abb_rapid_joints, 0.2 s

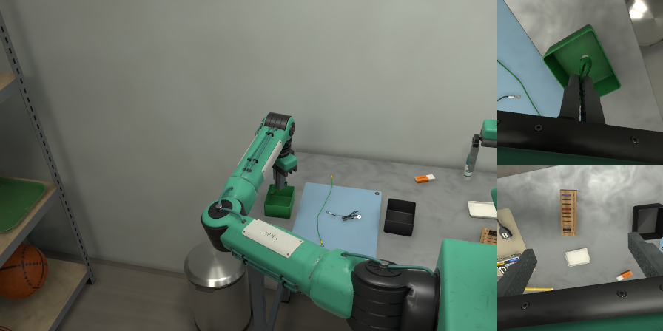R joints 112 18 -92 93 -69 93 -105, 547 2 311, 0 0 -100, 0 100 0, 110. L joints 67 61 -60 74 76 -96 -29, 637 556 100, 0 1 -100, 61 79 1, 4. Torso joints 589. Camera -522 286 1093, 76 24 -61, 26 -96 -6
T_ROB_R: MoveAbsJ [111.8,17.5,-92.3,92.5,-69.2,93.4,-104.8], vmax, fine, tool0;
T_ROB_R: g_MoveTo 110.0;
T_ROB_L: MoveAbsJ [67.3,61.2,-60.5,73.9,76.5,-95.9,-28.7], vmax, fine, tool0;
T_ROB_L: g_MoveTo 3.5;
Set_torso [589.4];

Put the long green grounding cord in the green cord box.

T_ROB_L: MoveAbsJ [64.5,60.9,-60.6,73.2,75.9,-92.6,-28.9], vmax, fine, tool0;
T_ROB_L: g_MoveTo 0.0;
